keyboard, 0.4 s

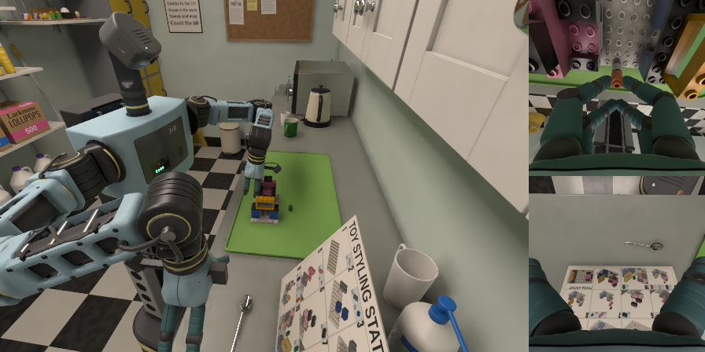R -105 414 223, 0 100 0, 12 0 99, 112, tips 19 -95 113, 19 94 113, -19 94 113, -19 -94 113. L -51 561 741, -17 99 -2, 0 -2 -100, 9, tips 18 13 130, 19 -13 131, -19 -6 130, -19 4 130. Base. Camera 636, 0 55 83, 100 0 0

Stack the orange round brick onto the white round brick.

L> f2 x9
